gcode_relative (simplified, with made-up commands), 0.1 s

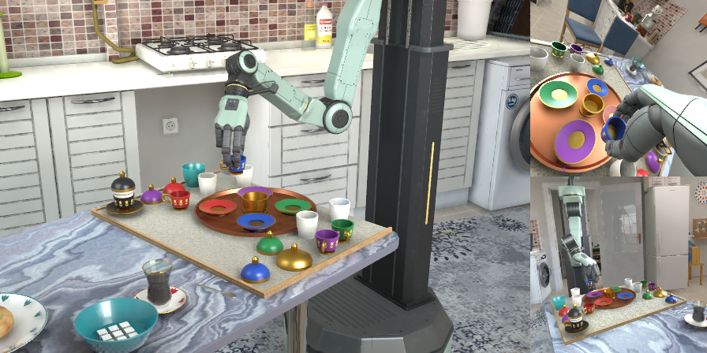R 544 46 134, 2 -2 -100, 70 71 1, 46, tips 20 24 148, 31 89 150, 8 89 150, -14 51 67. Base. Camera 1379 1518 671, -50 -80 -33, -85 53 0

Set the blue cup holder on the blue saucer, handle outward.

G91 G1 X4.6 Y15.5 Z0.5 A-0.1 B-0.1 C4.0 S30.9
